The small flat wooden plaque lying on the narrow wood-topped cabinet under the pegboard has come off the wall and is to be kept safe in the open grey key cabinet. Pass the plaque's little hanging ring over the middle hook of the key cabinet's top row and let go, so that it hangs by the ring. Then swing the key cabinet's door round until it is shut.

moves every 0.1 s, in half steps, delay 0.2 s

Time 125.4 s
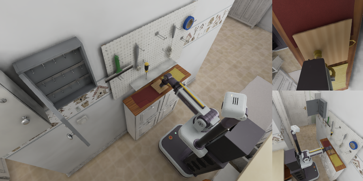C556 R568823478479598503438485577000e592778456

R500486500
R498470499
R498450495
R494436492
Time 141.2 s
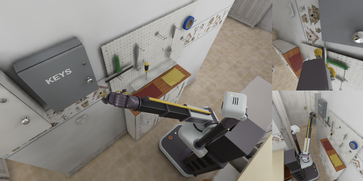C556 R453692369440560552454420539040e502677348

hold
hold
hold
hold
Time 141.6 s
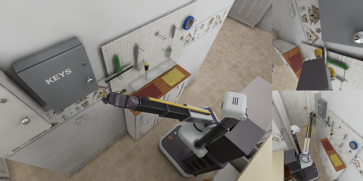C556 R453692369440560552454420539040e502677348

hold
hold
hold
hold
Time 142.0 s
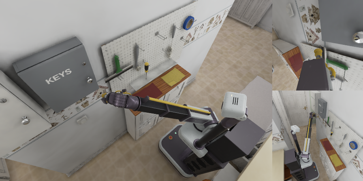C556 R453692369440560552454420539040e502677348

done
